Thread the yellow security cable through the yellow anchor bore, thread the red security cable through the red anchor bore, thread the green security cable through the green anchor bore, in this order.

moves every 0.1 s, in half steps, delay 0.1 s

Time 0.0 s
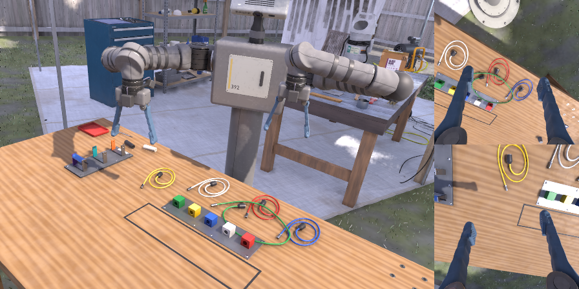C526 R446623501500600500597500474124e412576575 L574614518500600500597500475124e656565518

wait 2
L497502503502502501500
L495506509506504502500
L492510516509506505500
L488512524514508509500e506508502
L483516533518512513500e509510505
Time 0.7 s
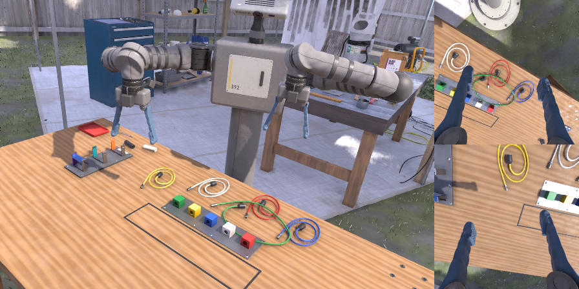C526 R446623501500600500597500474124e412576575 L573615520498600504596503472124e656566518

L478516542523514516500e511512506
L473516551526516519500e512520505
L467514558531514523500e512524505
L461512566535514527500e513526506
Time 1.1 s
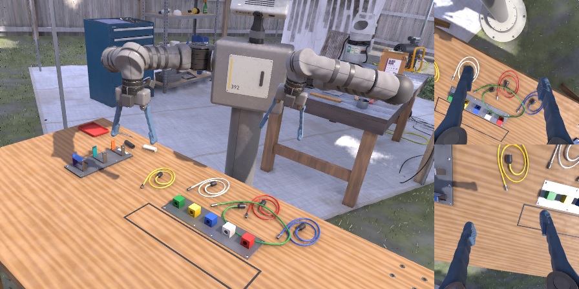C526 R446623501500600500597500474124e412576575 L570617526491598515593513466124e657568519

L456504572538512532500e516528508
L450496576543510536500e518530510
L445484576546506541500e520534514
L439472574551502545500e521536515
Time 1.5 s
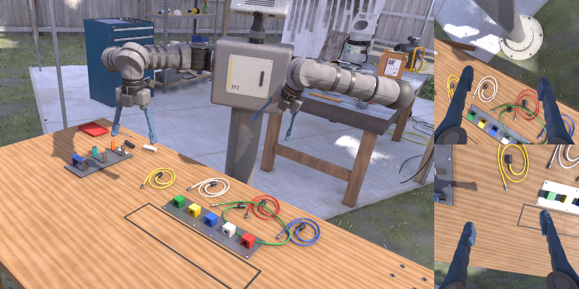C526 R446623501500600500597500474124e412576575 L561618540475588540585540465124e660574520

L434458570553494549500e524536518
L430444559554486550500e525536520
L427432541556478552500e526538522
L425424518557470550500e525538523
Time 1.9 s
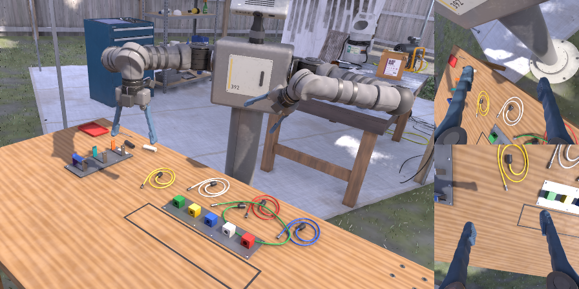C526 R446623501500600500597500474124e412576575 L552612551456566561573566481124e663578522

L425420493558460549500e526538525
L427420463558452546500e527538527
L430428434558444540500e525538529
L434440404557436534500e522538526
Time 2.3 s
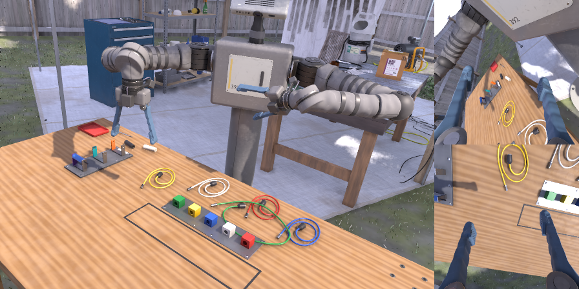C526 R446623501500600500597500474124e412576575 L539599552429528565551584520124e667584526

L442456379556430526500e518542525
L449476358554426519500e513544521
L457498348552426512500e506550518
L465518348549428504500e498554512
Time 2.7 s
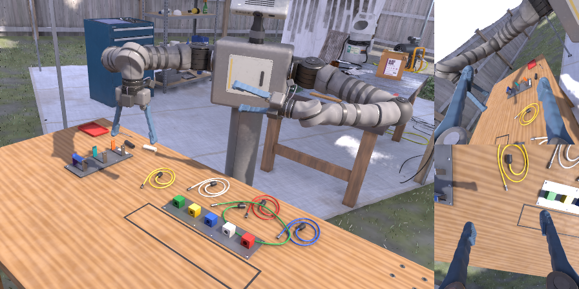C526 R446623501500600500597500474124e412576575 L528590533407497537522576561124e669590529

L472536355547432497500e491560508
L481550367546436491500
L490564380544440487500e481568507
L498576397542446483500e480572509
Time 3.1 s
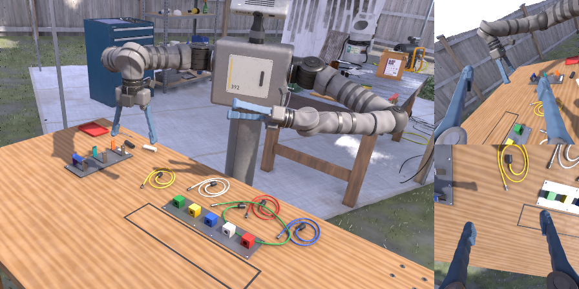C526 R446623501500600500597500474124e412576575 L522595508400493496493556583124e668599530

L506588414542452478500e477572512
L512598435542460475500e476572514
L518606453543466473500e477570518
L523608469541472472500e478568521
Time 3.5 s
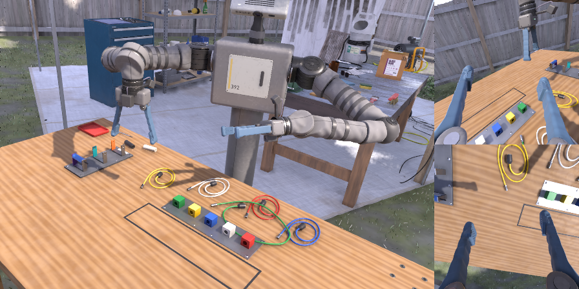C526 R446623501500600500597500474124e412576575 L522611492407512466472534590124e664613533

L526606485540476471500e479564522
L528602500537482471500e481558523
L529598511534488471500e482552524
L530590520532492474500e485548524
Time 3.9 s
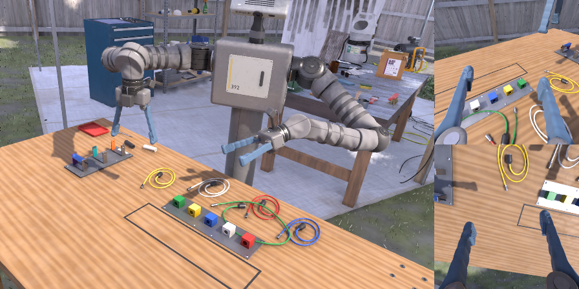C526 R446623501500600500597500474124e412576575 L526627489415533460464519591124e661621536

L531582526530494476500e485542524
L528572529526496478500e486538523
L525562529524498481500e489532519
L523552529520500483500e490526518
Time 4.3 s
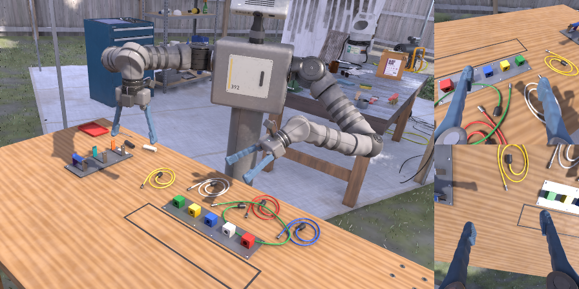C526 R446623501500600500597500474124e412576575 L532643493423554465463507593124e659630541

L520542527517502486500e491522514
L516532521512502489500e493518512
L511522515509502492500e495512509
L507514511
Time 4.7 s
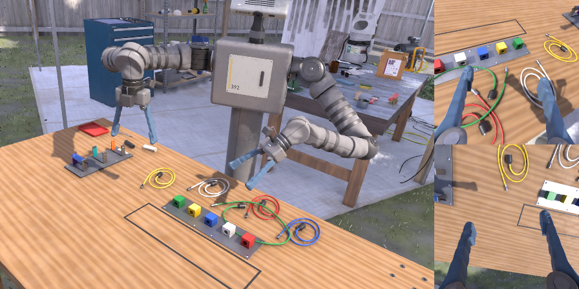C526 R446623501500600500597500474124e412576575 L535650498427562471464501593124e658634544

L503508505503500497500
hold
L500500500
hold
